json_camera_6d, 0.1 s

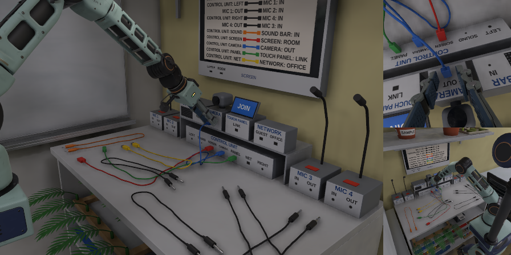R 58 -31 1193, 54 55 64, -63 -24 74, 36. Base. Camera 1309, 0 -95 -32
{"arm": {"position": [0.058, -0.031, 1.193], "rotation": [-0.562, 0.798, -0.217, -0.628, -0.241, 0.740], "gripper": 0.036}, "base": [0.000, 0.000, 0.000]}

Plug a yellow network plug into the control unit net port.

{"arm": {"position": [0.057, -0.032, 1.192], "rotation": [-0.562, 0.798, -0.216, -0.628, -0.242, 0.740], "gripper": 0.036}, "base": [0.000, 0.000, 0.000]}
